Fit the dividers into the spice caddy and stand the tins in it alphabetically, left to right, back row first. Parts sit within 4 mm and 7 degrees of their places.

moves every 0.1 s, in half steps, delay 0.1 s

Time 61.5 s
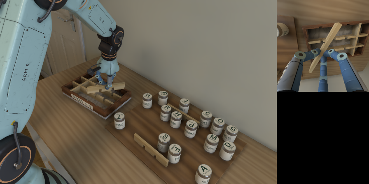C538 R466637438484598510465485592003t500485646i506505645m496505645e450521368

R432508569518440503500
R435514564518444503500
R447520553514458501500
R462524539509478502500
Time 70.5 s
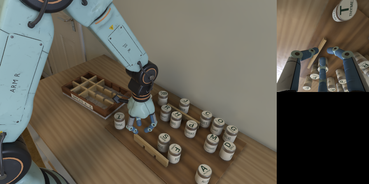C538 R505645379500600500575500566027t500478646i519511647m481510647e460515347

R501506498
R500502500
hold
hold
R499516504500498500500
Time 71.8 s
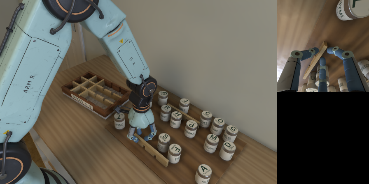C538 R505658380500600500574500567027t500478646i519511647m481510647e468521353

hold
hold
Rt500504500i495497500m505498500
hold
Rt500504500i495497500m505498500
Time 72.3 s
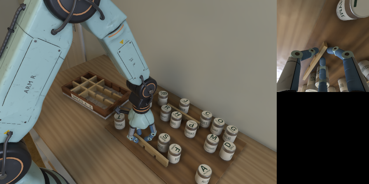C538 R505658380500600500574500567024t500480646i517510647m483510647e468521353

Rt500505500i495497499m505497499
Ri495497499m505497499
Rt500505500i495497500m505497500
Rt500499500i501500500m502499500
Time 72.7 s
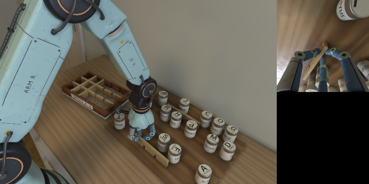C538 R505658380500600500574500567014t500484647i512507647m487508647e468521353

Rt500511495i489493493m511493493
Rt500521488i478486483m522486483
Rt500528482i470481474m528482474
Ri476482478m523483479
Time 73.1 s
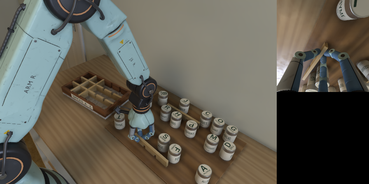C538 R505658380500600500574500567005t500485646i506506644m494506644e468521353

Ri475483477m525483477
Rt500526484m525483478
hold
hold
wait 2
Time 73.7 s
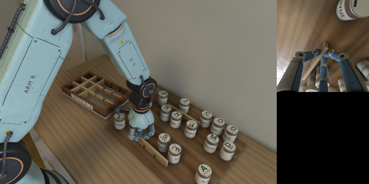C538 R505658380500600500574500567004t500486646i505506643m495506643e468521353

hold
R500494500
R500486500
R500472500
R500458500
R496442502
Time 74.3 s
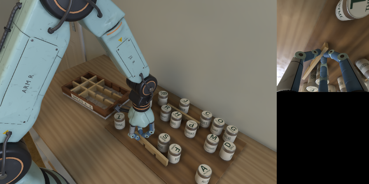C538 R505655380500600500574500567004t500486646i505506643m495506644e466519351

R490428507
R475432524500486503500
R456448547504462505500
R439470562505444506500
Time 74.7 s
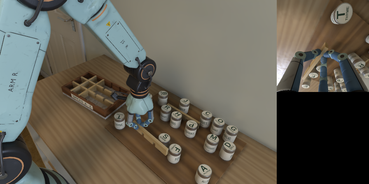C538 R502641383500600501572500570004t500486646i505507643m495506644e457513346

R432486569507436508500
R431496571508434509500
R432500572510434507500
R432500569512434507500
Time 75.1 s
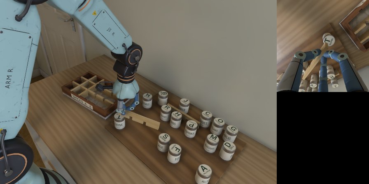C538 R486637399493600504527498596004t500487646i505507643m495506644e451512350

R432500569512436507500
R432500569514436505500
R431502571516434505500
R431502571516434505500
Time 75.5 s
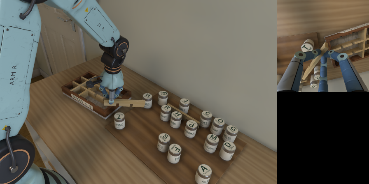C538 R473637413487599508485490598004t500487646i505507643m495506644e449513355

R435504569518436503500
R436508567518438503500
R442512559518446503500
R452518549516458502500
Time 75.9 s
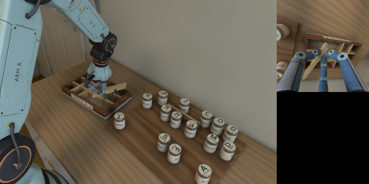C538 R458638428480597511440478577004t500487646i505507643m495506644e446517362

R462522539510474500500
R477522525504490501500
R488522513
R496516505
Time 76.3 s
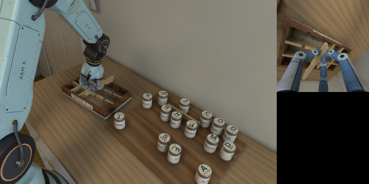C538 R449643437476596514426473561004t500487646i505507643m495506644e445521370

hold
R500500500
hold
hold
R499506502501496496500
